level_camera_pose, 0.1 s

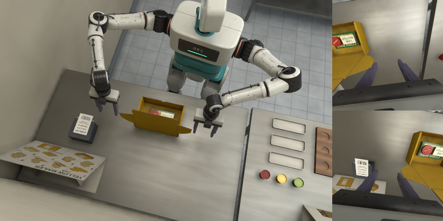R -285 1224 461, -5 98 -20, 97 0 -23, 72. L 189 1224 350, -5 98 -20, 97 0 -23, 75. Base. Camera 2272, 0 93 35, 100 0 0
R429806365495598480597500477072 L547806338495598480597500477075 B500500500

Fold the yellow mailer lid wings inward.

R429806365495598480597501478075
